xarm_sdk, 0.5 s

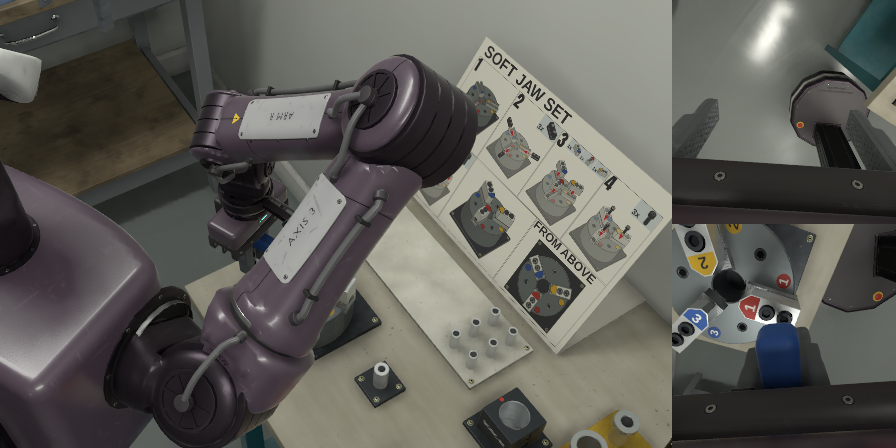R 350 -58 1043, 0 0 -100, -100 7 0, 19. L 495 347 1214, 0 0 -100, 0 -100 0, 110. Base. Camera -191 -500 1973, 55 31 -78, 51 -86 1
right.set_servo_cartesian([349.9, -58.3, 1043.4, 180.0, -0.2, -93.9])
right.set_gripper_position(149)
left.set_servo_cartesian([495.0, 347.0, 1213.6, 179.9, 0.1, 0.0])
left.set_gripper_position(850)
base.move(0.0, 0.0, 0.0)

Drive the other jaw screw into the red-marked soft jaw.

right.set_servo_cartesian([349.9, -57.8, 1042.8, 180.1, -0.1, -160.3])
right.set_gripper_position(1)
left.set_servo_cartesian([495.2, 347.0, 1213.5, 179.9, 0.2, 0.0])
